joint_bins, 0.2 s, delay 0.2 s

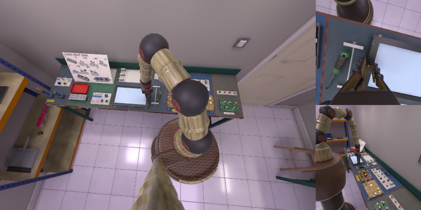R joints -15 34 44 88 2 14 -162, 511 133 39, 0 0 -100, 7 100 0, 14. Torso joints 423. Base. Camera 33 179 1054, 34 -10 -93, -27 -96 0

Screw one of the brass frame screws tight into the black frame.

128 129 127 128 130 127 182 1 128 128 128 128
